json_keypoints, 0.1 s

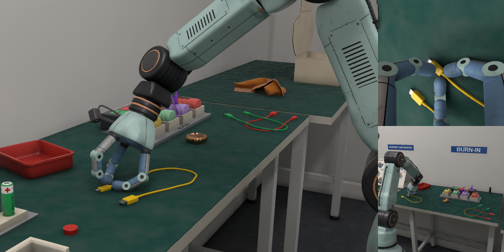R 487 147 5, 20 50 -84, -31 -78 -54, 14, tips 0 -17 133, 13 6 131, -13 6 131. Base. Camera -41 950 381, 40 -88 -26, -91 -42 3
{"arm": {"points": [463.2, 87.4, 105.8, 492.0, 160.6, 13.7, 481.6, 134.2, -4.4], "thumb": [0.0, -17.0, 132.7], "index": [12.5, 5.7, 131.2], "middle": [-12.5, 5.7, 131.4]}, "base": [0.0, 0.0, 0.000]}

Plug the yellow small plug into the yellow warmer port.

{"arm": {"points": [463.3, 87.3, 101.3, 491.9, 161.4, 9.7, 481.2, 134.3, -9.0], "thumb": [0.0, -11.0, 132.8], "index": [11.6, 6.8, 134.3], "middle": [-10.7, 6.8, 134.5]}, "base": [-0.2, 0.0, 0.000]}
